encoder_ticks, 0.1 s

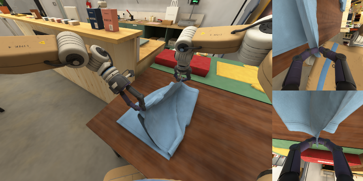R joints 117 24 -125 71 -78 0 87, 550 -407 873, 26 -40 -88, 71 70 -11, 0, tips 0 -11 145, 0 6 144. L joints 113 7 -105 82 -30 60 -116, 306 -70 968, -57 -57 -60, -43 -42 80, 0, tips 0 11 144, 0 -5 142. Torso joints 374. Base. Camera 118 -16 1247, 71 -13 -69, -18 -98 0
3385,2324,621,2859,1158,2048,3040,0,0,-11,145,0,6,144,3330,2129,856,2978,1704,2727,728,0,0,11,144,0,-5,142,374,0,0,2048

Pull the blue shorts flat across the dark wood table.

3371,2301,613,2833,1155,2050,3032,0,0,1,139,0,-9,136,3328,2128,818,2959,1707,2745,694,0,0,-15,128,0,27,120,374,0,0,2048
